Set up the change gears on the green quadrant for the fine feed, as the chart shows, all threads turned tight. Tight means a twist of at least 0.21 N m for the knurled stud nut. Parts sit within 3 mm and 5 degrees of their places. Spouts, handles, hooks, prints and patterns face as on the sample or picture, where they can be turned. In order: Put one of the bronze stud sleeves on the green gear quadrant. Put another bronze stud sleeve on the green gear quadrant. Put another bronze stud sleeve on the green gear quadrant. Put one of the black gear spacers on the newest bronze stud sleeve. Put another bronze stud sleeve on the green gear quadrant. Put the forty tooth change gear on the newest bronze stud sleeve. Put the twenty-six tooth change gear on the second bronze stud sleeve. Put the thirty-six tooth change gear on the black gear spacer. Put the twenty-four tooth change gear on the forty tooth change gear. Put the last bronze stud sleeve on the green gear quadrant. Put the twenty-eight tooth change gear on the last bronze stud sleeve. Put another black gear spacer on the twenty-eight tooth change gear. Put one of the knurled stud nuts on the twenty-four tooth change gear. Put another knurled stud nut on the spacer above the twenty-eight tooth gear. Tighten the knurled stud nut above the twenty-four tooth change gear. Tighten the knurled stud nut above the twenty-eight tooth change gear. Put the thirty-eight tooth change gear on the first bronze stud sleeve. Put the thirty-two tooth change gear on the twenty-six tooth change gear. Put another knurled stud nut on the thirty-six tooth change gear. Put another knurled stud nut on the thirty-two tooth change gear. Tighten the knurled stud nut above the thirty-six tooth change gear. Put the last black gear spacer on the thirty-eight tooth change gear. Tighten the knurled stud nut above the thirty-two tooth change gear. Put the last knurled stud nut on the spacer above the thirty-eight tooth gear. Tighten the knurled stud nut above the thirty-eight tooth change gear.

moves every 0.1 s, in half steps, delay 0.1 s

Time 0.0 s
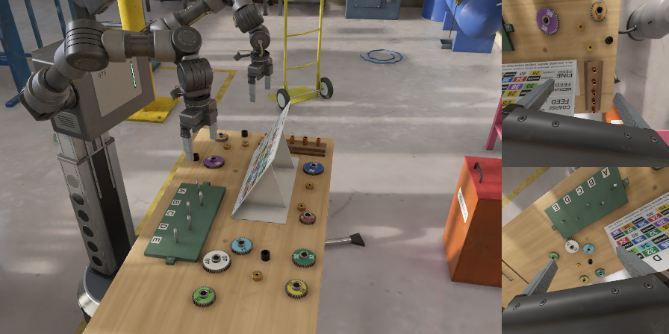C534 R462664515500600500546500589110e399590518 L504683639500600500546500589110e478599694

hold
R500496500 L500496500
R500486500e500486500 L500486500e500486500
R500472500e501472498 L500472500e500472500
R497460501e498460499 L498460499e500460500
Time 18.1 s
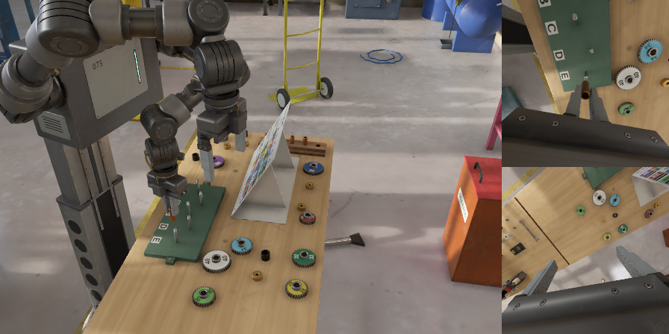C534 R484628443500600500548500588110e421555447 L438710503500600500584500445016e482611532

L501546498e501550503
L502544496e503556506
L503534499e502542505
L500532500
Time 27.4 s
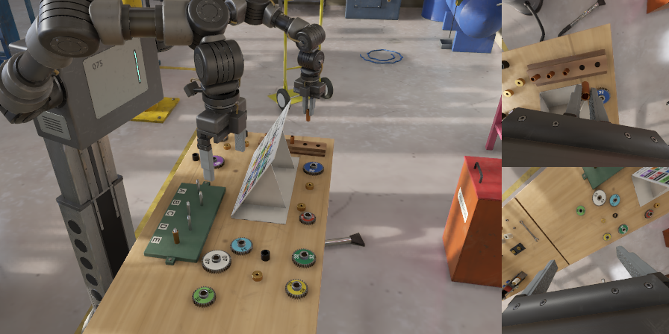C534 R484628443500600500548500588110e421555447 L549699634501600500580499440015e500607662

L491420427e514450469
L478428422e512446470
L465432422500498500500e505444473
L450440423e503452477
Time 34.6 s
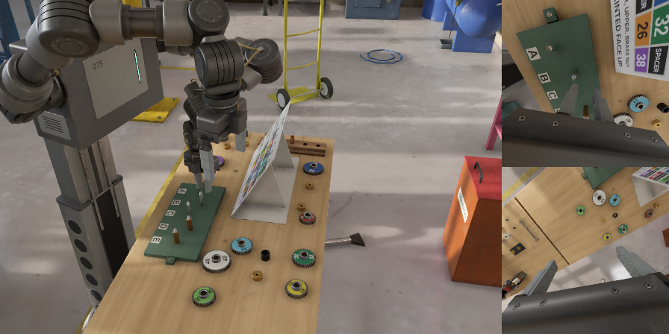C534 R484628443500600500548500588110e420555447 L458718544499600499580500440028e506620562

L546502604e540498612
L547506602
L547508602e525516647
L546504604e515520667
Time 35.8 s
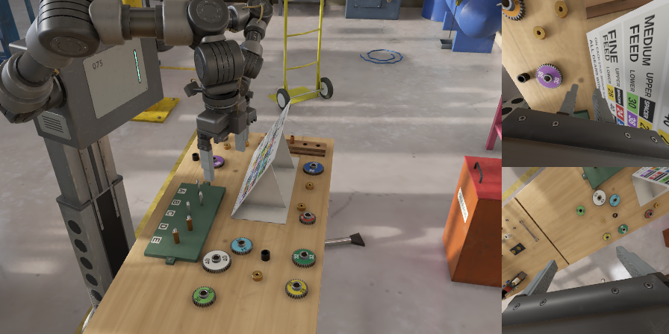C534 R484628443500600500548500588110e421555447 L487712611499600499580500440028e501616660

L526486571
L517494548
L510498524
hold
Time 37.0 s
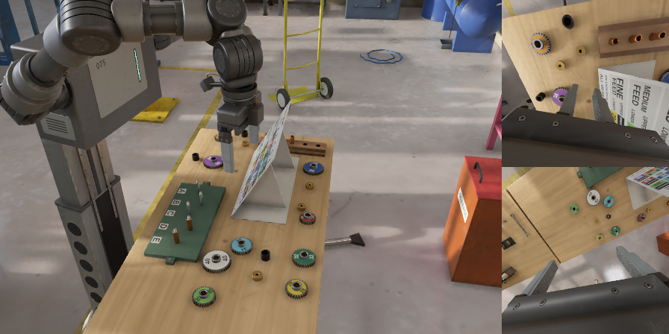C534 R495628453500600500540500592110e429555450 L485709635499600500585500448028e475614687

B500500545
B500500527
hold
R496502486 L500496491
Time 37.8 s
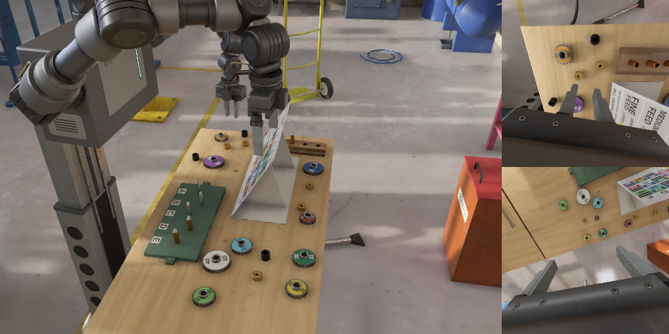C534 R506628467500600500529500596110e442555458 L476709647500600500591500458028e458614699

hold
R499500497
hold
hold
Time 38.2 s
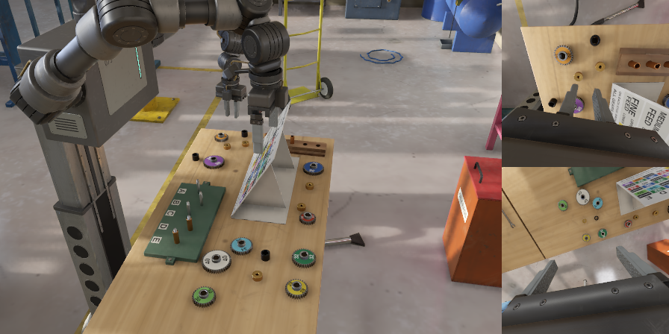C534 R506628467500600500529500596110e442555458 L476709647500600500591500458028e458614699

R500530509500498500460 L528506503500498500504
R499564515500498500460 L558512506500496500500
R501592519500498500460 L583518506500494500500
R502606517500496500500 L596520506500494500500
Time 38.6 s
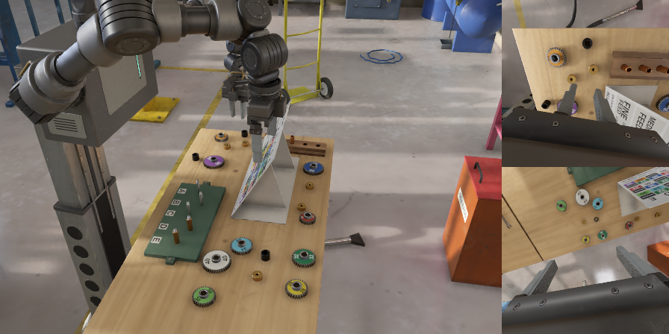C534 R505637470500600500528500596103e444558455 L484711648500600500591500459032e461614697

R500614521500494500460e527558480 L604520508500492500500
R499610522500494500461e528566481 L604518508501490498500
R497610523500494500500e530578482 L602518500501490498500
R497610523501494498500e529576488 L598520487500490500500
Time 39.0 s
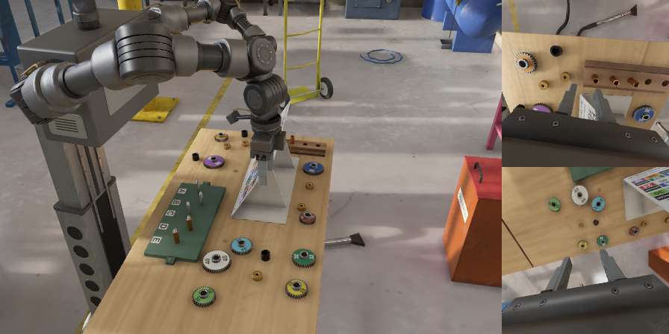C534 R505661474500600499524501597046e450571451 L506715649499600500594500466032e471614690

R499610522501494498500 L595522476500492500500
R502610522502494501500e526584498 L590522471501492498500
R499612522502494501500 L576522473501494498500
R497612523500494500500 L564518478501494498500e544512444
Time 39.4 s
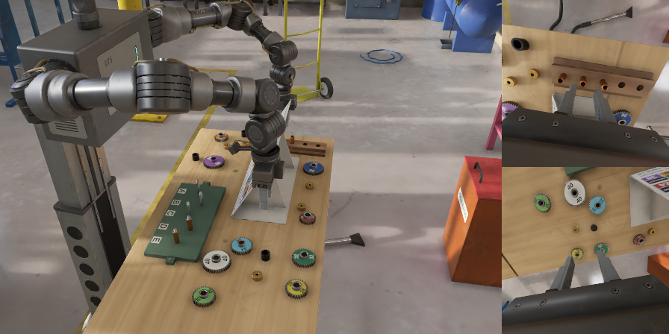C534 R505686479499600500520500598043e456588450 L526720644499600500596501472032e484617677

R498608524499494497500e519586515 L545516483e531506455
R498608524499494497500e516594513 L528516490
R498606524500494500500e514588525 L512514495
R499604522500494500500e511578531 L503510499
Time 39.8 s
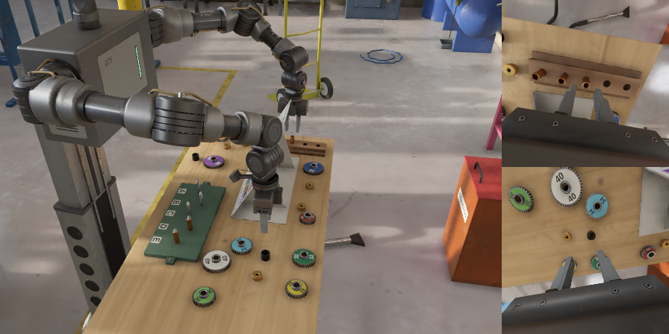C534 R505710484500600500516500599043e461608453 L535724641499600500596501473032e491619667

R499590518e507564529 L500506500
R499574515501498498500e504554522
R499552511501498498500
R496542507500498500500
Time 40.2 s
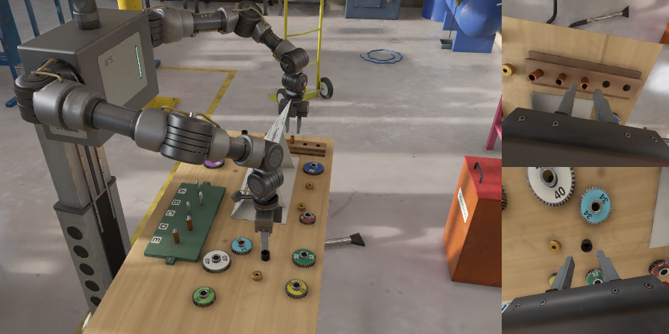C534 R505728488500600500513500599043e463622459 L535725641500600500596500473032e492620666

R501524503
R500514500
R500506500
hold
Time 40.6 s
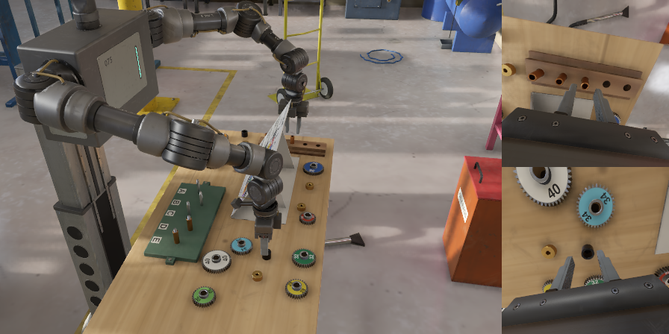C534 R505733489500600500512500599043e463628462 L535725641500600500596500473032e492620666

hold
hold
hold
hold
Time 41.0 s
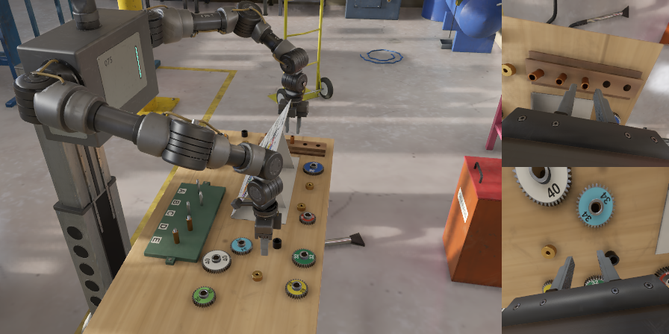C534 R505733489500600500512500599043e463628462 L535725641500600500596500473032e492620666

hold
R512488516
R526478532500498500500
R534480546500496500500
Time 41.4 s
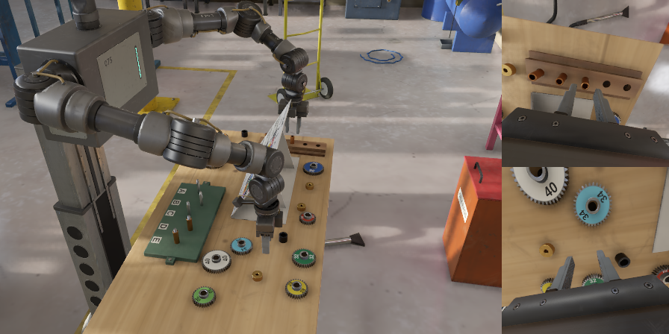C534 R507732491500600500512500599043e463627463 L535725641500600500596500473032e492620666

R535490548
R528504540500498500500
R518514526
R508516511
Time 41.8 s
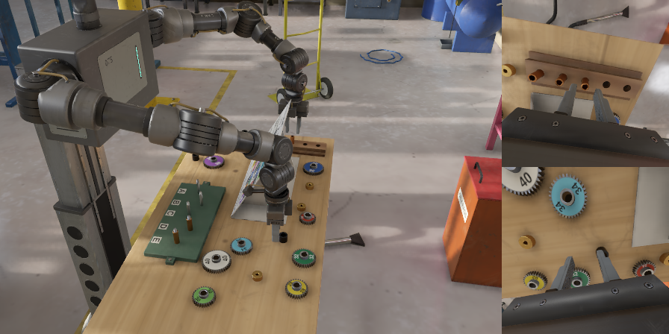C534 R514731500500600500510500599043e466629478 L535725641500600500596500473032e492620666

R502514501
hold
R500502500
hold
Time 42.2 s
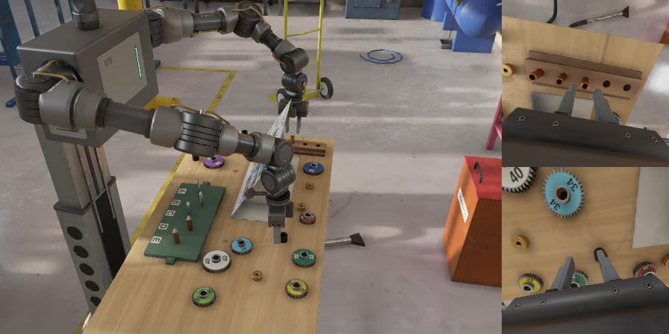C534 R514733500500600500510500599043e466631479 L535725641500600500596500473032e492620666

hold
R509488509500504500500
R517478518500508500500
R522480527500508500500
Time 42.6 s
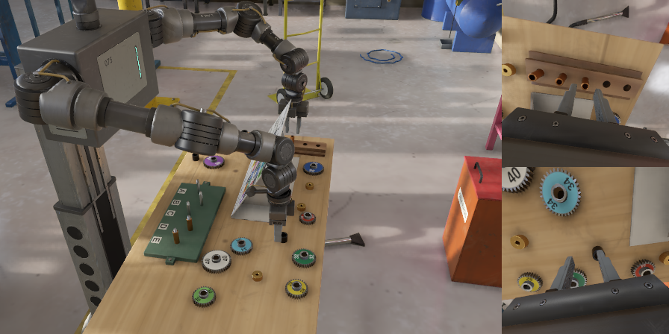C534 R516731502500600500512500599043e466631480 L535725641500600500596500473032e492620666

R520492531500508500500
R513508523500508500500
R507516513
R503518504500502500500
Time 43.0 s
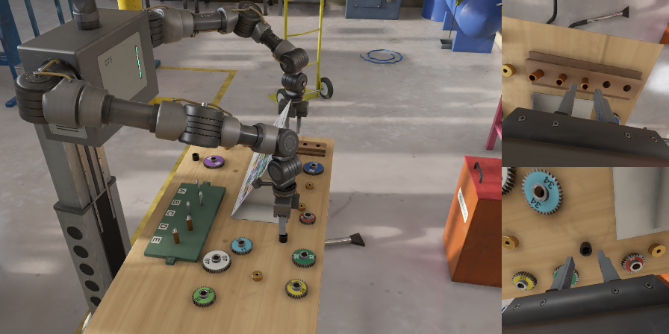C534 R519731507500600500518500598043e467632490 L535725641500600500596500473032e492620666

R501512498
R501506498
hold
hold
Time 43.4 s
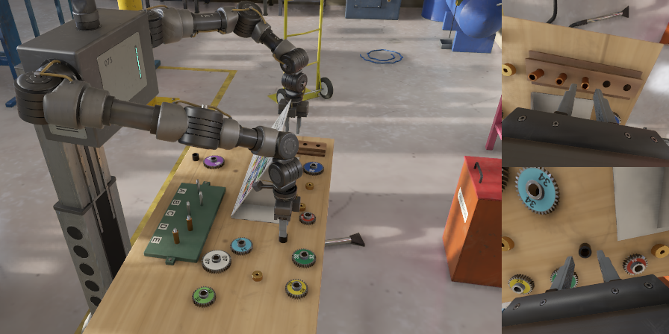C534 R519733507500600500518500598043e466635493 L535725641500600500596500473032e492620666

hold
R498516499 L498522499
R496532498 L498542499
R497536501 L500544500
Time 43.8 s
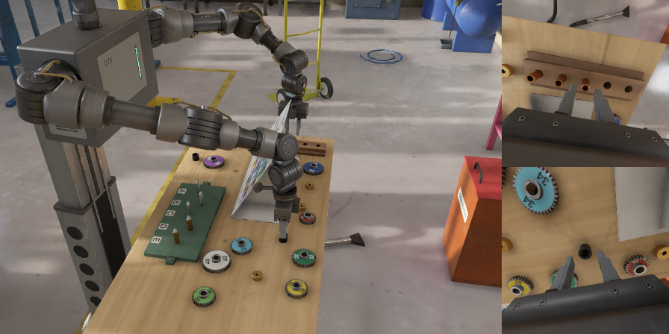C534 R519736507500600500518500598043e465636494 L535728641500600500596500473032e492621666

R500526500 L500534500
R500512500498500499500 L500518500
R500504500 L500504500
hold
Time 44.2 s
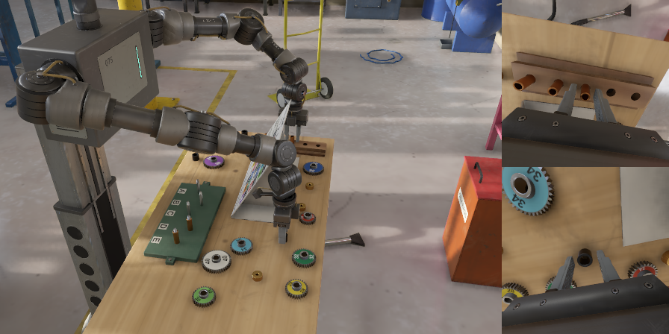C534 R519740508500600500518500598043e463642499 L535734641499600500596500473032e493626664

hold
hold
hold
R500498500500500500460 L500500500501500498468
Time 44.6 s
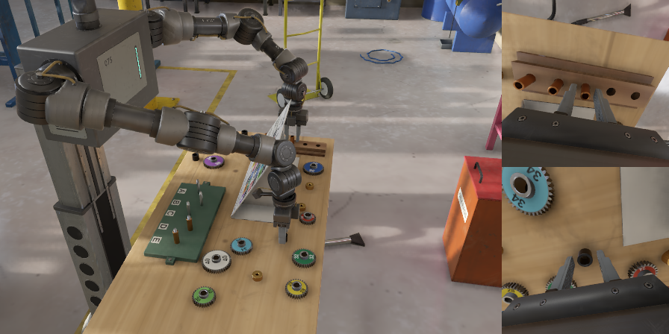C534 R519740508500600500518500598043e463642500 L535734641500600500596500473032e493626663

R498498499500500500460
R498500499500500500461
hold
hold
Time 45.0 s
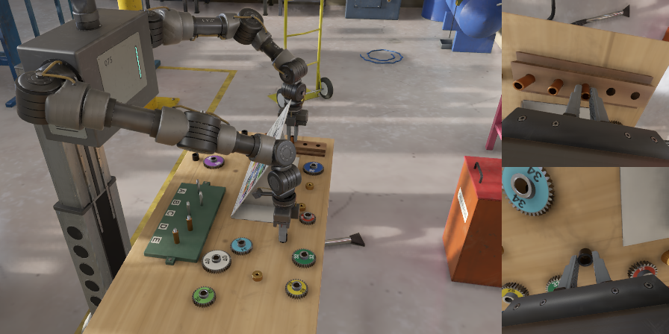C534 R519740508500600500518500598026e463642499 L535734641500600500596500473016e493626664

hold
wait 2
R497472496 L497468501
R494440490 L495434504
R488412480 L481412515
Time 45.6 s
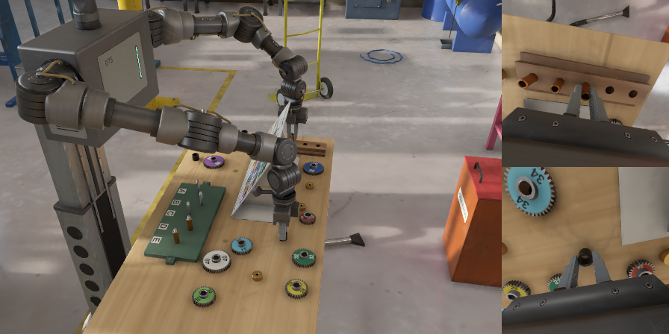C534 R519734507500600499518501598026e466636492 L535728642501600500596499473016e491622667

R477402474 L460406524499498502500
R473416470 L439414520e455448562
R471442469 L425426509
R471478469 L417444485
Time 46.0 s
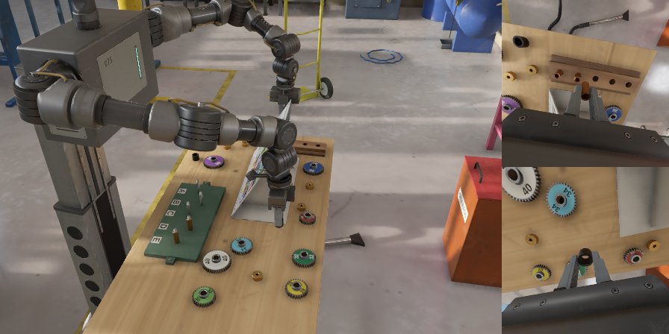C534 R514718502500600500518500598026e467624476 L525711645501600500597499474016e485613677

R477504472 L417460456
R487510482 L421472432502498501500
L426480417
L430486410
